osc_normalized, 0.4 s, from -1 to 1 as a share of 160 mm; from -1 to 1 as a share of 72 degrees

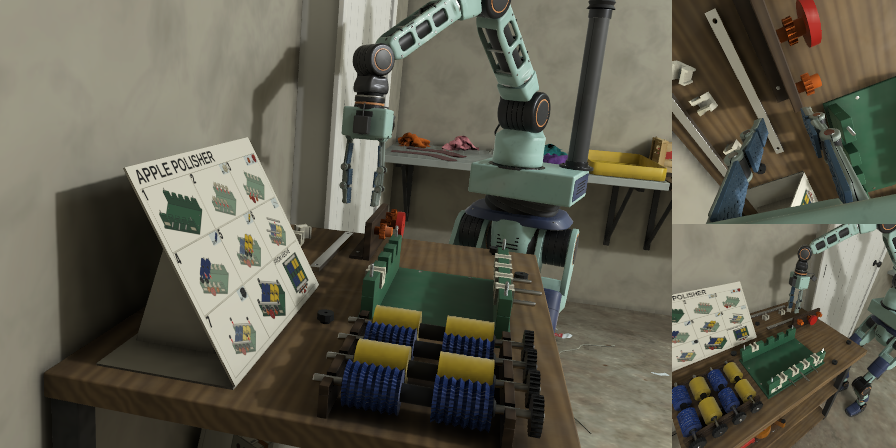R 586 -179 140, 9 3 -100, -18 98 2, 50. Base. Camera 1805 445 400, -85 -47 -23, -50 86 7

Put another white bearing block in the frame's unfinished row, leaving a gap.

[-0.044, -0.637, -0.170, 0.005, -0.040, 0.075, 0.28, 0.000, 0.000, 0.000]
